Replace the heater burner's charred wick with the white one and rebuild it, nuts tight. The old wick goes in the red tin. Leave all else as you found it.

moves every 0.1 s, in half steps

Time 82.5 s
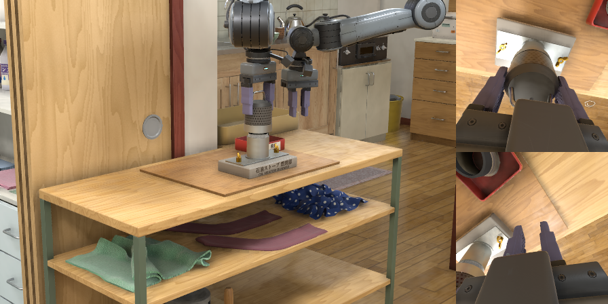C514 R551606783500600500594500534026e639533793 L520597748500600500569500572073e512532659

hold
hold
L500502500
L501506502
L501508502
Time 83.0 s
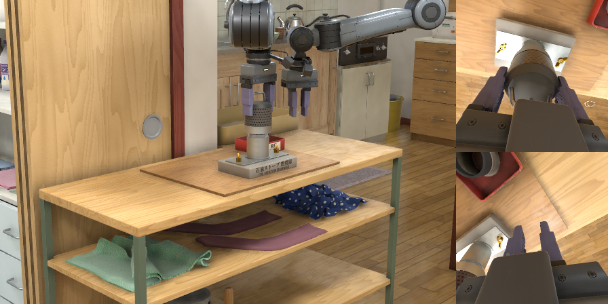C514 R551606783500600500594500534026e639533793 L520598748500600500569500572073e512532659

L501508502
L500508500
L500508500
L500508500
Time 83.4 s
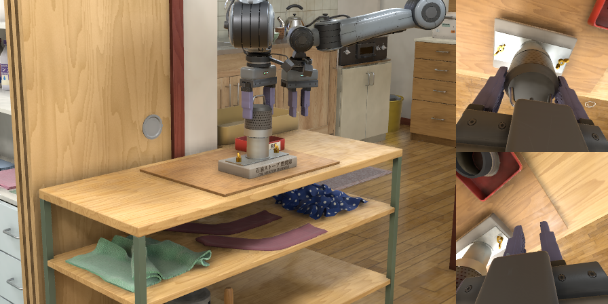C514 R550606783500600500594500534026e639533793 L520600748500600500569500572073e512532659

L500508500
L498508501
L498508501
L500508500
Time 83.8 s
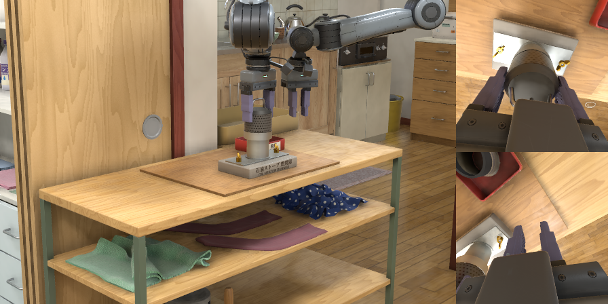C514 R550606784500600500594500534026e639533793 L520602749500600500569500572073e512533660

L500506500
L500504500
hold
hold
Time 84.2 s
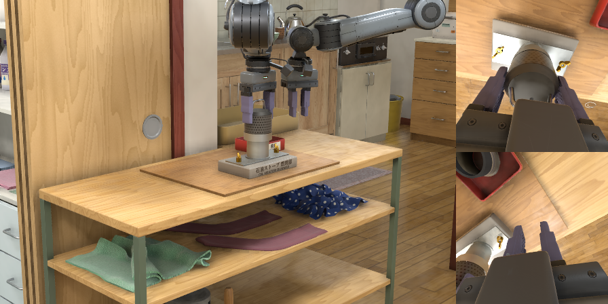C514 R550606783500600500594500534026e639533793 L520603749500600500569500572073e512533660

L500498500
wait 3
L500500500500500500519
hold
hold
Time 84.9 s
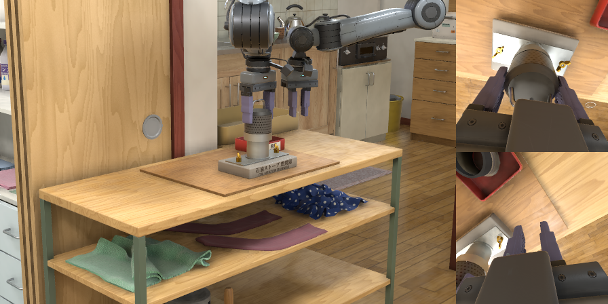C514 R550606783500600500594500534026e639533793 L520603749500600500569500572073e512533660

hold
hold
hold
hold
hold
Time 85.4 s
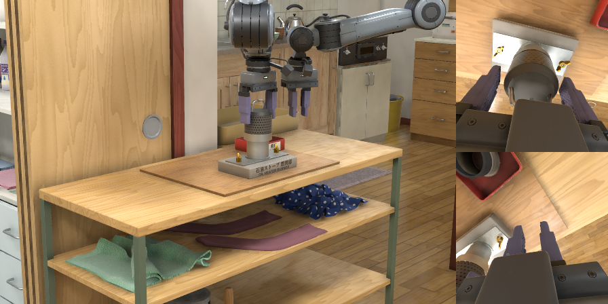C514 R550606783500600500594500534026e639533793 L520603749500600500569500572092e512533660

L500492500
L500472500
L500446500
L500420500
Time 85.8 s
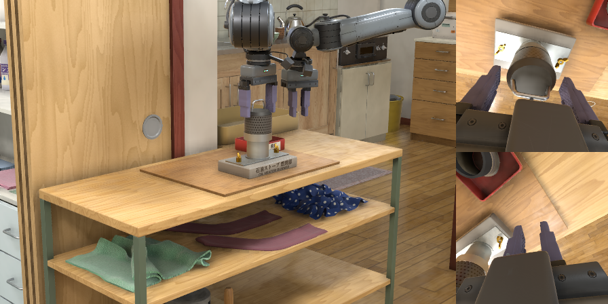C514 R550606783500600500594500534026e639533793 L520597749500600500569500572092e512532659

L488418488
L461446465
L437476445500502500500
L426492435500504500500
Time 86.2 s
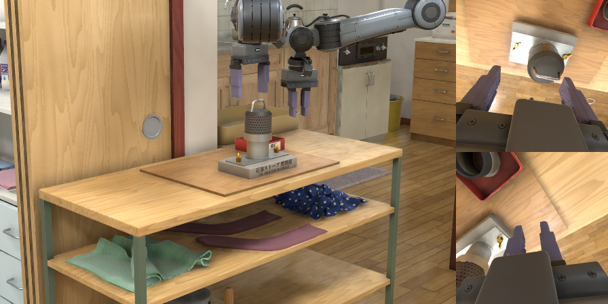C514 R550606784500600500594500533026e639533793 L512584742501600500569499572092e518528652

L423498434500504500500
L421502435501504502500
L429502440499504503500
L445502451
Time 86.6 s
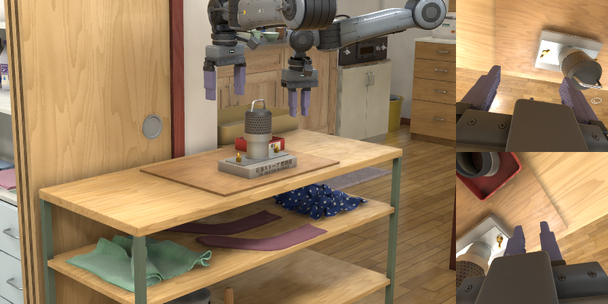C514 R551606783500600500594500533026e639533793 L496584728501600501572499570092e543522652

L462502467
L481502484
hold
hold
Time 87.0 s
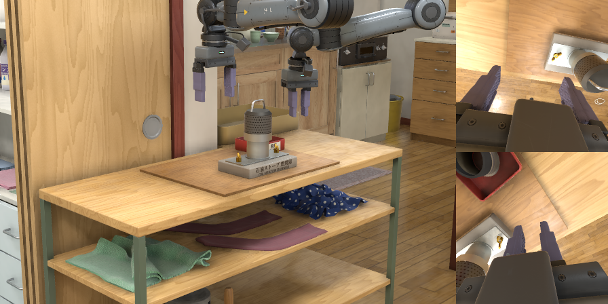C514 R551606783500600500594500534026e639533793 L491584724500600500572500570092e550522656

hold
hold
hold
hold
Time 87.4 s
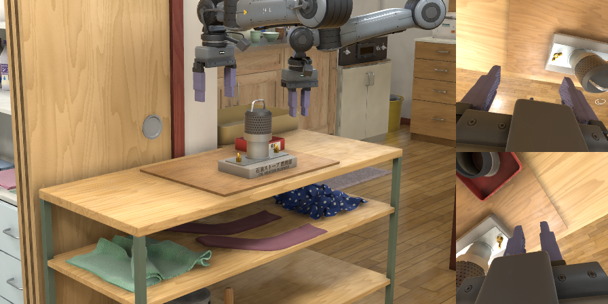C514 R550606783500600500594500534026e639533793 L491584724500600500572500570092e550522655

hold
hold
hold
hold
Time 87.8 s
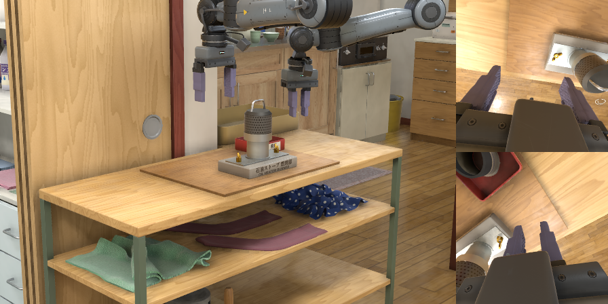C514 R550606784500600500594500534026e639533793 L491584724500600500572500570092e550522655

hold
hold
hold
hold
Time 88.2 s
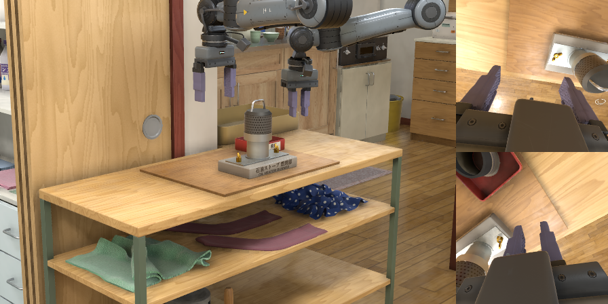C514 R550606784500600500594500534026e639533793 L491584724500600500572500570092e550522655

done
